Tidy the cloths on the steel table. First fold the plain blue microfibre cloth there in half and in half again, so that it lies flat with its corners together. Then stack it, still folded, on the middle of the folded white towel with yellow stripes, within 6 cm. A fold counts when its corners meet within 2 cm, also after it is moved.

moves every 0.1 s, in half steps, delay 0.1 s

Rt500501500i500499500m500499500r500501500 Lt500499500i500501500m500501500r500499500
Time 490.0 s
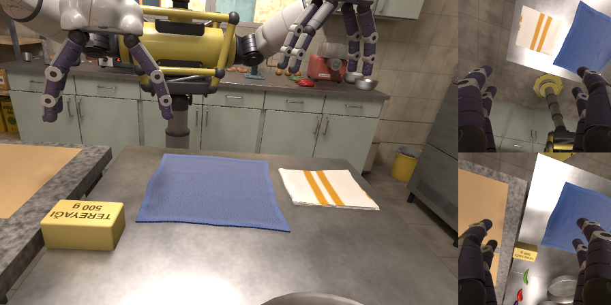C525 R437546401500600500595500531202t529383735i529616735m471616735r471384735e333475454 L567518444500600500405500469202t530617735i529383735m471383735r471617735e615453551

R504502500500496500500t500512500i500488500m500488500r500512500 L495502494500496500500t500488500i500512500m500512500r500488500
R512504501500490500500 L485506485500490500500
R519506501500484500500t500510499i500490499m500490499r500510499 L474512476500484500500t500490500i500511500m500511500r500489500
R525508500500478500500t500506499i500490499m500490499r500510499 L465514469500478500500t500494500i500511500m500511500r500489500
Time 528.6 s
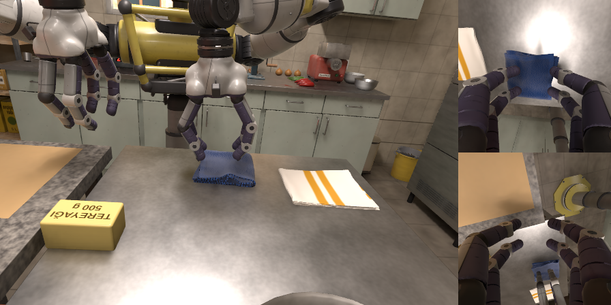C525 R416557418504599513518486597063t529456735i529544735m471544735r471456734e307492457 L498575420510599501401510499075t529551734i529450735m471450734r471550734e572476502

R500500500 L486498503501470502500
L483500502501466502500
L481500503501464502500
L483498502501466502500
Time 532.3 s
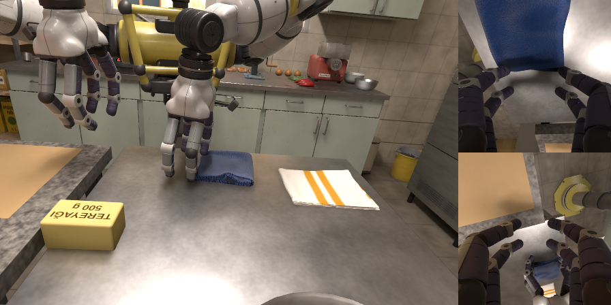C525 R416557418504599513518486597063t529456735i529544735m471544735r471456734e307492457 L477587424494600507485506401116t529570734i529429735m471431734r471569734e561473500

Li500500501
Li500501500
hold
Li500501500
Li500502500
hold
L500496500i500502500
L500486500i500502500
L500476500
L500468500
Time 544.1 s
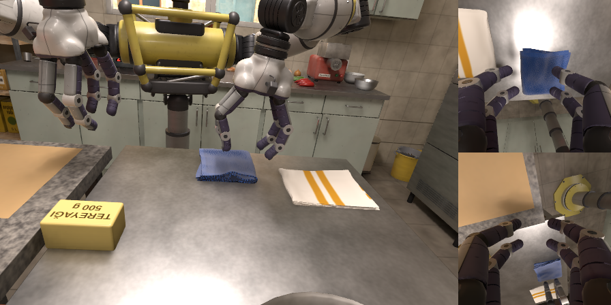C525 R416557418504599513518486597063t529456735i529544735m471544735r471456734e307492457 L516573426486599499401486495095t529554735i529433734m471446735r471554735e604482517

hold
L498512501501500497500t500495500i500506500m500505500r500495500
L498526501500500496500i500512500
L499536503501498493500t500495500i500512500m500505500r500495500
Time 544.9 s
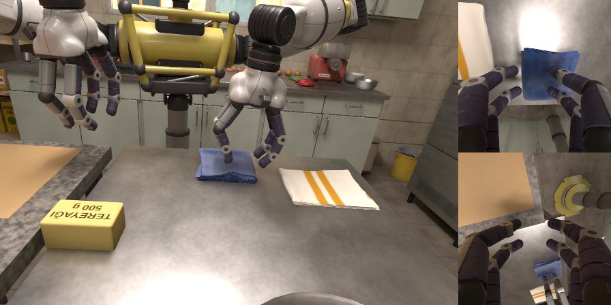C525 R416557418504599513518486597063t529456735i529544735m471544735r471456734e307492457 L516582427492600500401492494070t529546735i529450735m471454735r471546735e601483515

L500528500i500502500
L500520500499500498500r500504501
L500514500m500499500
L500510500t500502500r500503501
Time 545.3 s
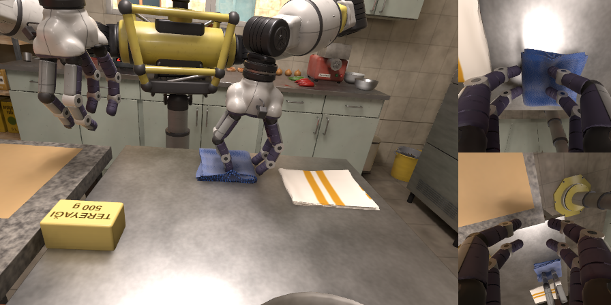C525 R416557418504599513518486597063t529456735i529544735m471544735r471456734e307492457 L516587427495600500400494493063t529544734i529455734m471455735r471543734e600484513

L500510500
Lr500504501
hold
Lt500497501i500504500m500505500r500497501
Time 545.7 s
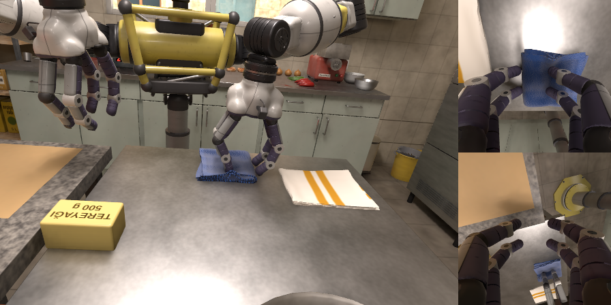C525 R416557418504599513518486597063t529456735i529544735m471544735r471456734e307492457 L517588427494600499400494493063t529544734i529455734m471456735r471543734e600485513

L496508500
L491506500t500496500i500504500m500505500r500496500
L491506500t500495500i500504500m500505500r500496500
L491506500t500495500i500504500m500505500r500496500
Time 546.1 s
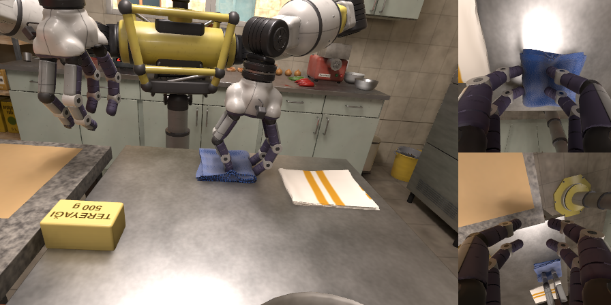C525 R416557418504599513518486597063t529456735i529544735m471544735r471456734e307492457 L515588427494600499400494493054t529539734i529459734m471461734r471539734e600485513

L491506500t500496500i500504500m500505500r500497501
L490508498t500496500i500504500m500505500r500497501
L490508498t500496500i500504500m500505500r500497501
L491506500t500497501i500504501m500505500r500497501
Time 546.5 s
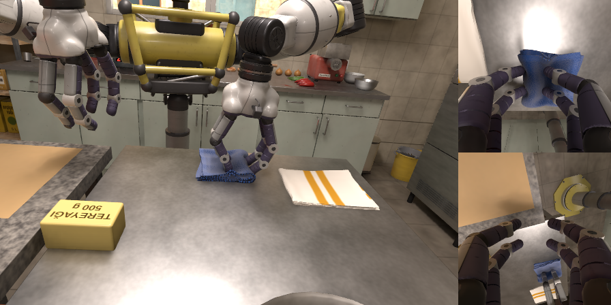C525 R416557418504599513518486597063t529456735i529544735m471544735r471456734e307492457 L513588427494600499400494493043t529532734i529464734m471466735r471532734e598484512

L491508500t500497501i500504500m500505500r500497501
L491508500t500497501i500505500m500505500r500497501
L491508500t500496501i500505500m500505500r500497501
L490508498t500496501i500505500m500505500r500498501
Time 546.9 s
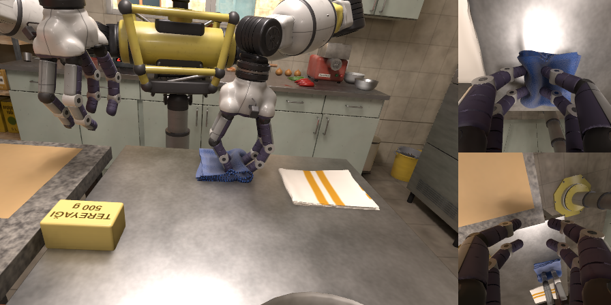C525 R416557418504599513518486597063t529456735i529544735m471544735r471456734e307492457 L512587427494600499400494493032t529526734i529469735m471472735r471526734e597484511

L488508499t500496500i500505500m500505500r500497501
L491508500t500495500i500506500m500506500r500497501
L494508501i500506500m500507500r500497501
Lt500496501i500507500m500507499r500497501
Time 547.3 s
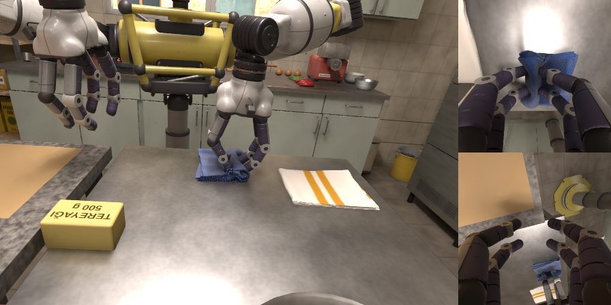C525 R416557418504599513518486597063t529456735i529544735m471544735r471456734e307492457 L510587427495600499400494493022t529520734i529472735m471475736r471521734e596484511

Lt500496500i500508499m500504498r500496500
L500510500t500499500i500503499r500495500
Lt500494498i500510496m500511496r500493498
Lt501483493i500526489m500528489r500478491
Lt501473487i500541481m500541481r500464482
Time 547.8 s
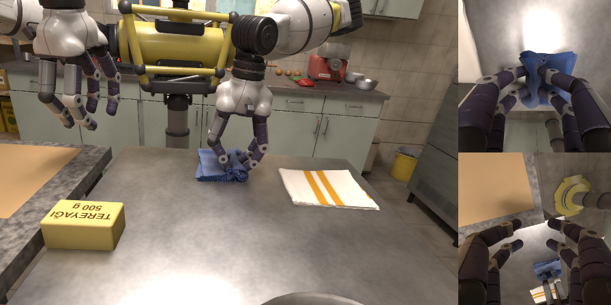C525 R416557418504599513518486597063t529456735i529544735m471544735r471456734e307492457 L509587426494600499400494493018t529518735i529475736m471475735r471519735e595484510

Lt500471486i500543479m500544478r500460479
hold
Lt500473486
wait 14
L504498500
L507488501
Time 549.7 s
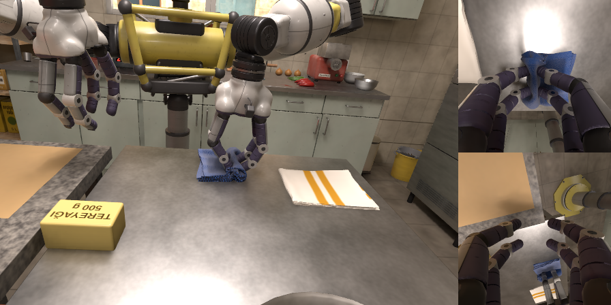C525 R416557418504599513518486597063t529456735i529544735m471544735r471456734e307492457 L509587427494600499400494493010t529515733i529479734m471481734r471517733e595484510

L507474501500500496500
L509462500501500493500e483470502
L512450498502500490500e477462503
L520448494502500487500
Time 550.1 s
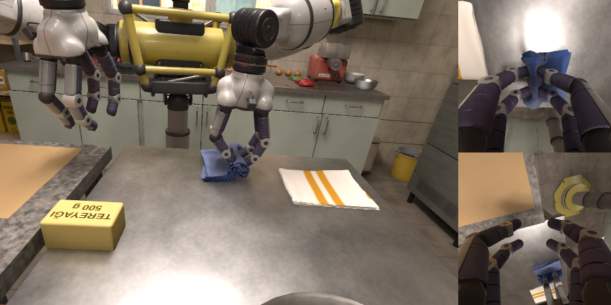C525 R416557418504599513518486597063t529456735i529544735m471544735r471456734e307492457 L511582427497600499400497493010t529515733i529479734m471481734r471517733e594481511

L528454492501500486500
L531460490501500486500i500541479
L532470492501500488500
L528478492500500491500
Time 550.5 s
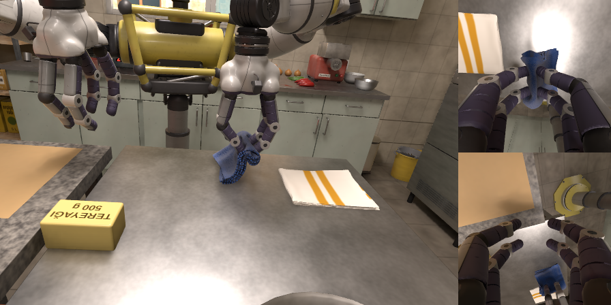C525 R416557418504599513518486597063t529456735i529544735m471544735r471456734e307492457 L517572425506600501400506493010t529515733i529479734m471481735r471516733e591474512

L516490496501500493500
hold
hold
hold
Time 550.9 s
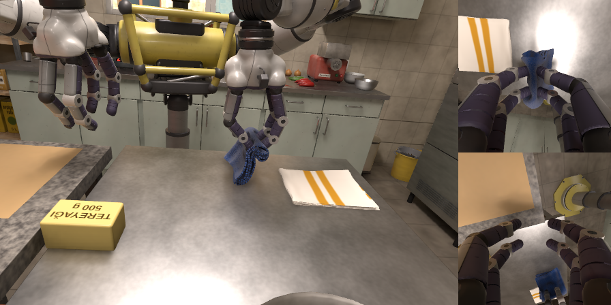C525 R416557418504599513518486597063t529456735i529544735m471544735r471456734e307492457 L521569424510600501401510493010t529514733i529479734m471480735r471516733e590473512

hold
hold
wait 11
L516490492
L531482481
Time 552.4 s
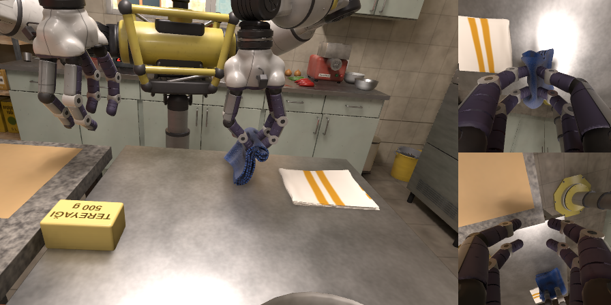C525 R416557418504599513518486597063t529456735i529544735m471544735r471456734e307492457 L521569424510599501401510493010t529514733i529479734m471480735r471516733e589473512

L545474474
L551474469
L557474463e505498504
L563480460e504500503
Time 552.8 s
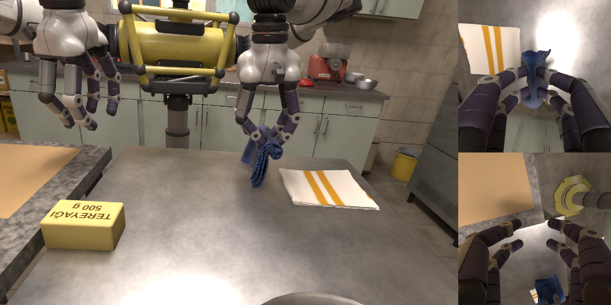C525 R416557418504599513518486597063t529456735i529544735m471544735r471456734e307492457 L528565420510600501401510493010t529514733i529479734m471480735r471516733e591473513

L565490461e507506501
L571498463e509510500
L573506471e516512505
L571514481e523512508
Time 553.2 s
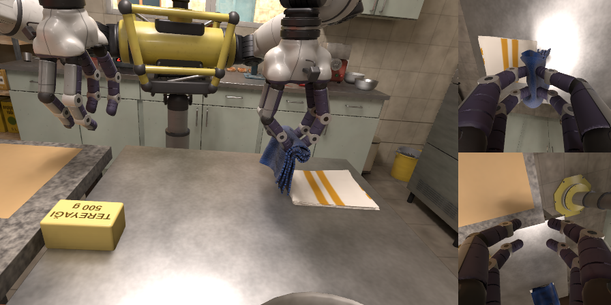C525 R416557418504599513518487597063t529456735i529544735m471544735r471456734e307492457 L545561411509600502401509493010t529514733i529479734m471480735r471516733e593475513

L573522489
L573532493
L565544500
L559552501
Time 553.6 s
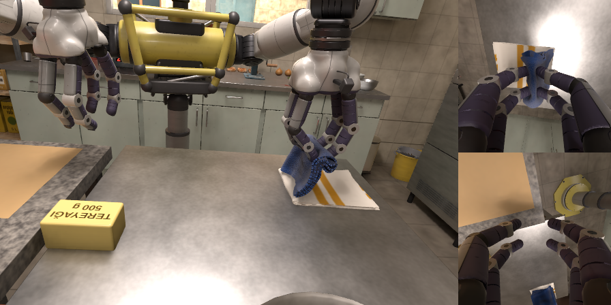C525 R416557418504599513518487597063t529456735i529544735m471544735r471456734e307492457 L560566408509600501401510493010t529514733i529479734m471480735r471516733e599479515

L546550501
L533546503
L519536501
L512526501
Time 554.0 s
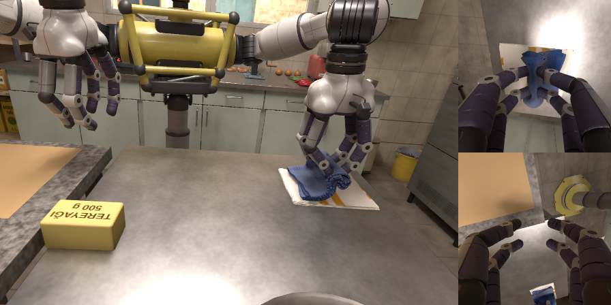C525 R416557418504599513518486597063t529456735i529544735m471544735r471456734e307492457 L571577409510600501401510493010t529514733i529479734m471480735r471516733e605485517

L504514500
hold
hold
hold
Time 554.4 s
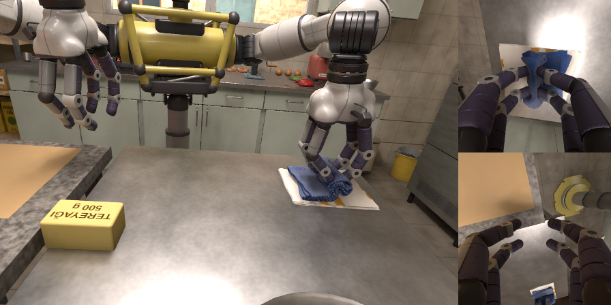C525 R416557418504599513518486597063t529456735i529544735m471544735r471456734e307492457 L573581409510599501401510493010t529514733i529479734m471480735r471516733e607487517

hold
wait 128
R520500496497494499500t500510500i500490500m500490500r500509500 L500500500500502500500
R543502491494490497500t500512500i500488500m500488500r500511500 L500500500499502503500
R565504486491488496500t500512500i500488500m500488500r500512500 L503500501498500505500
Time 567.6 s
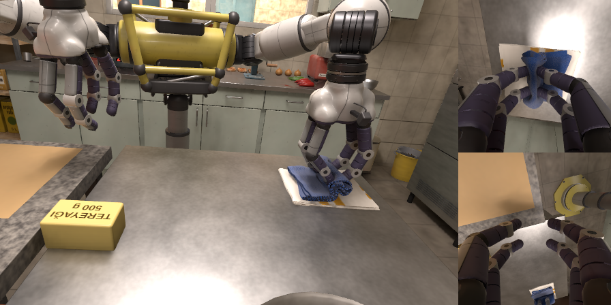C525 R417557418505599512516487598058t529459735i529542735m471541735r471458734e308492457 L572581409510599501401510493010t529514733i529479734m471480735r471516733e607487517

R577504482491486496500t500512500i500488500m500488500r500512500 L504500500499500507500
R588504478491484496500t500512500i500488500m500488500r500512500e568492478 L502500499499500507500e507500505
R594504477490484494500t500512500i500488500m500488500r500512500e570490479 L504502500499500507500
R597504478487484493500t500505500i500489500m500494500r500511500 L503500501499500507500
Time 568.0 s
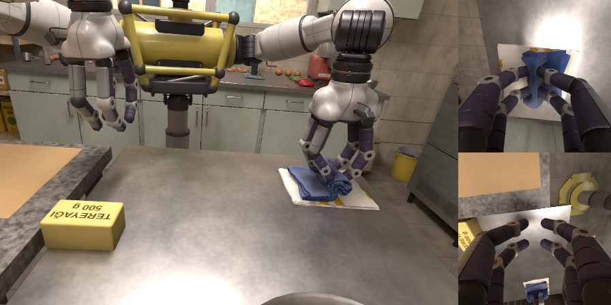C525 R434558414506600508505492600024t529476735i529526735m471525735r471474735e320491452 L573581409506600500400506493010t529514733i529479734m471480735r471516733e608487519

R597504478487484493500t500505500i500494500m500494500r500505500 L503498501499500507500
R597506478487484493500t500503499i500496499m500496499r500503499 L502500499499500507500m500542478
R598506476487486493500t500511496i500486494m500484494r500513494 L502500499499500507500
R596506476486486491500t500504499i500493498m500494498r500506498 L503500501499500507500
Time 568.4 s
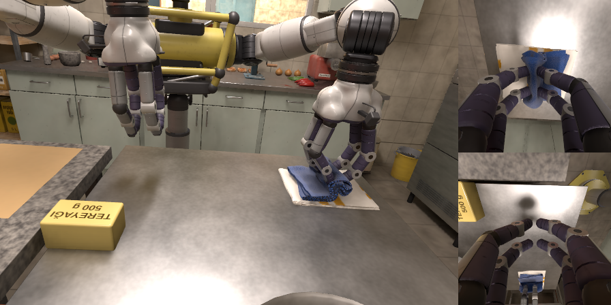C525 R452559410509600503494498600007t529483735i529516735m471517735r471483735e337491448 L573581409501600500400501493010t529515733i529479734m471480735r471516733e611488520

R594506477486486491500t500507497i500488495m500489495r500512495 L503500501499500507500
R596508476486484491500t500496501i500505502m500505502r500496502 L502500499499500507500
R596508476487484493500t500497501 L502500499499500507500
R594508477487486493500m500504502r500496502 L503500501497500508500
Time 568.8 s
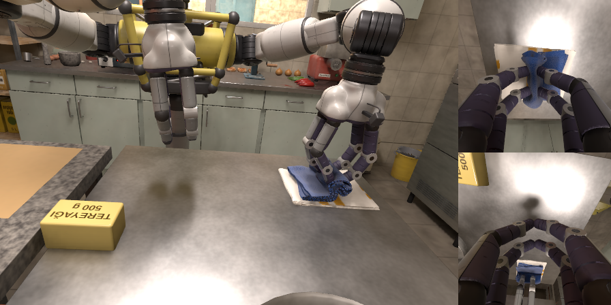C525 R474560405513599497483505598000t529488733i529510732m471511732r471489732e355492446 L573581409496600500400496493010t529515733i529479734m471481734r471516733e612490521

R594508477486486491500t500499501e566502501 L503500501497500508500
R594508477486486491500 L503502501500500509500
R596510476486486491500 L500502500500500509500
R598512476486486491500 L502500499499500507500
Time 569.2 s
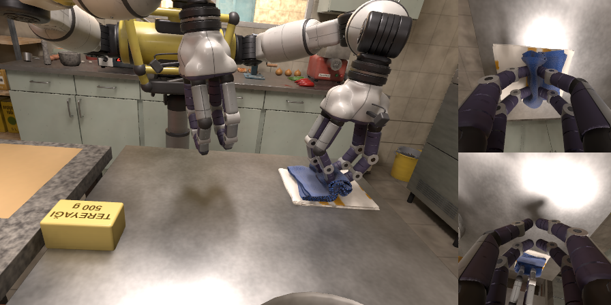C525 R497562399518598491470514594005t529485734i529515734m471515734r471485734e372493446 L573581409490600499401490493010t529515733i529480734m471481734r471516733e615492522

R594512477486484491500 L503498501499500507500
R593514478486484491500 L502498499497500508500
R595518475486486491500 L502500499497500508500
R597520474485486492500 L503502501499500507500
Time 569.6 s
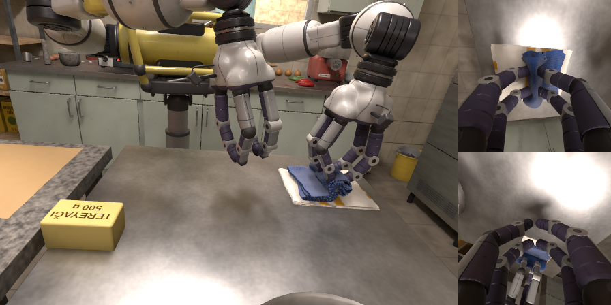C525 R518565394523597488459521589005t529485735i529515734m471515734r471485734e390497448 L573580409485599499401485493009t529515733i529480733m471481734r471517733e617494523

R596520476485486492500 L503502501500500509500
R592522477487490493500
R591526475489492492500 L502500499498500505500
R573532480
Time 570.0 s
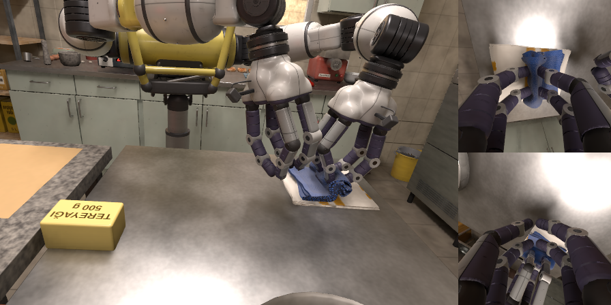C525 R539569389528595484451528583005t529485735i529515734m471515734r471485734e410503454 L574581409480598499402480493009t529515734i529480733m471482734r471517734e618496524

R553536485
R533530489
R519522492
R508510494
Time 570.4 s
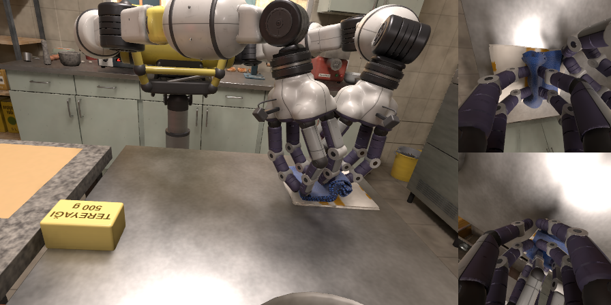C525 R551576387530594483450530581005t529485735i529515734m471515734r471485734e426509461 L574581408479598498402479493009t529515734i529480733m471482734r471517734e619496525

R503502496
R499500498497500499500 L501500502501500502500
hold
R500500500
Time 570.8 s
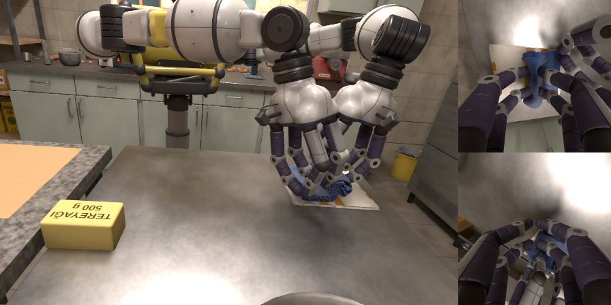C525 R553578386530593481451532581005t529485735i529515734m471515734r471485734e426509461 L574581409479598498402479493009t529515734i529480733m471482734r471517734e619496525

R501504502
R504518500
R506530499
R506532499
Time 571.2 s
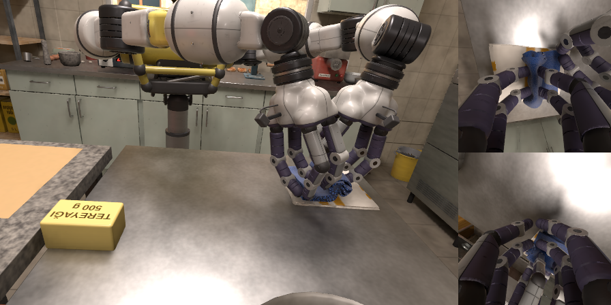C525 R553579386530593481450532581005t529485735i529515734m471515734r471485734e426510461 L574580409479598498402479493009t529515734i529480733m471482734r471517734e619496525

R501522502
R494510505
R489502506
R488500507
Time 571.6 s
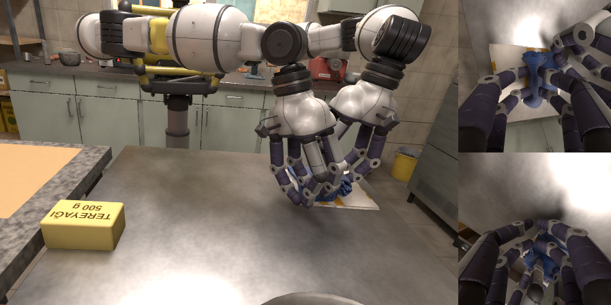C525 R553584387530593481451533581005t529485735i529515734m471515734r471485734e425513460 L574581409479598498402479493009t529515734i529480733m471482734r471517734e619496525

R490500507
R493500504
hold
hold
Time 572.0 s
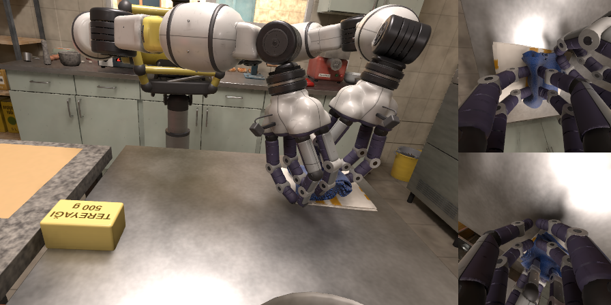C525 R551584388531593480451533580005t529485735i529515734m471515734r471485734e420512458 L574581409479598498402479493009t529515734i529480733m471482734r471517734e619496525

R501498502
R501494502
R497494504
R495498507
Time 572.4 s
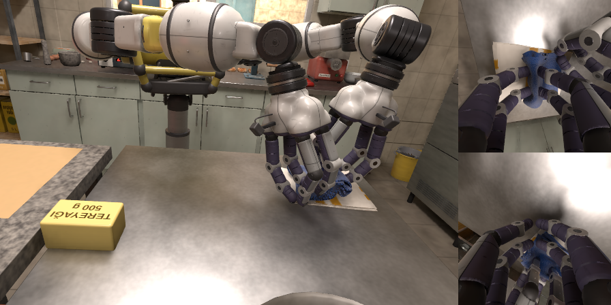C525 R551584388531593481451533581005t529485735i529515734m471515734r471485734e421512458 L574581409479598498402479493009t529515734i529480733m471482734r471517734e619496525

R493500508
R495500507
hold
R498500501
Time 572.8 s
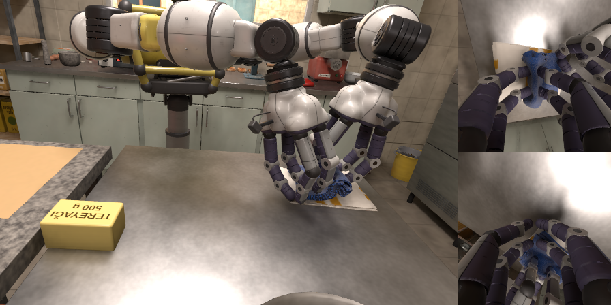C525 R550583389530593481451533581005t529485735i529515734m471515734r471485734e418511457 L574581409479598498402479493009t529515734i529480733m471482734r471517734e619496525

hold
hold
R500502500
hold
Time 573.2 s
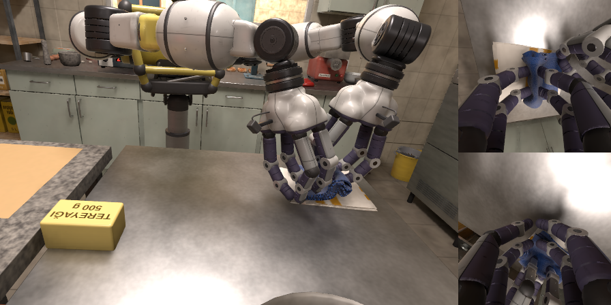C525 R550583389531593481451533581005t529485735i529515734m471515734r471485734e418511456 L574581409479598498402479493009t529515734i529480733m471482734r471517734e619496525

R496502505
R493502508
R495500507
hold
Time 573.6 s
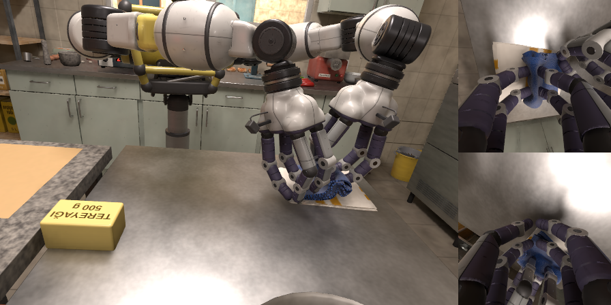C525 R549584391530593481451533581005t529485735i529515734m471515734r471485734e416511456 L574581409479598498402479493009t529515734i529480733m471482734r471517734e619496525

hold
hold
R498502501
R498502505
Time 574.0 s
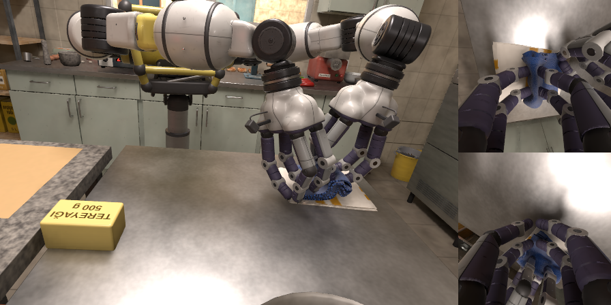C525 R549584391530593481451533581005t529485735i529515734m471515734r471485734e416511455 L574581409479598498402479493009t529515734i529480733m471482734r471517734e619496525

R497500508
R497500508
R498500505
R499500503
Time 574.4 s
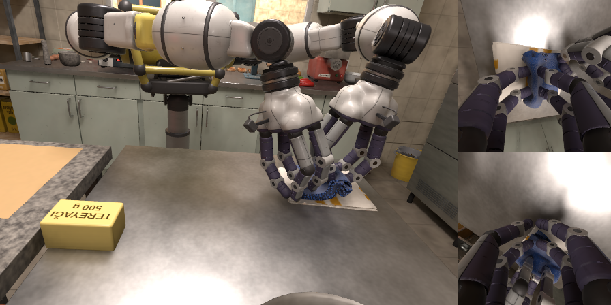C525 R548584392531593481451533581005t529485735i529515734m471515734r471485734e414510455 L574581409479598498402479493009t529515734i529480733m471482734r471517734e619496525

hold
hold
R491478500t500488500i500512500m500512500r500488500
R478456500t500476500i500524500m500524500r500476500
R459438499503504501500t500476500i500525500m500525500r500475500
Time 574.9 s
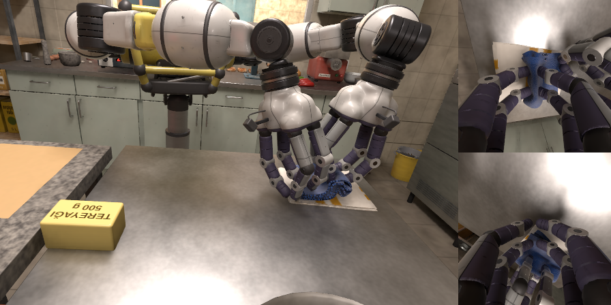C525 R548584393530593481450532581006t529484735i529516734m471516734r471485734e413509454 L574581409479598498402479493009t529515734i529480733m471482734r471517734e619496525

R443434499506506503500 L497498499500500500500
R430440501512510505500 L493494499500500496500
R419450504514512506500 L485488501502500490500
R413460510515512508500 L477478503501500486500
